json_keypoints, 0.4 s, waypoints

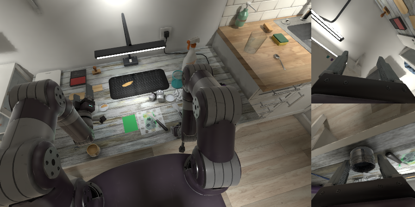R 339 -239 27, 50 -9 -86, 18 98 0, 76. L 519 199 282, 100 2 -3, -3 82 -57, 79. Camera 10 -17 869, 53 -13 -84, -24 -97 0
{"right": {"points": [279.4, -227.9, 130.7, 330.1, -286.5, 27.3, 347.5, -192.0, 26.9]}, "left": {"points": [399.5, 196.0, 284.7, 517.8, 239.4, 253.3, 521.1, 158.1, 309.9]}}

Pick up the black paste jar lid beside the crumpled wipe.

{"right": {"points": [278.4, -227.7, 163.3, 330.0, -286.4, 60.4, 347.4, -192.0, 60.0]}}
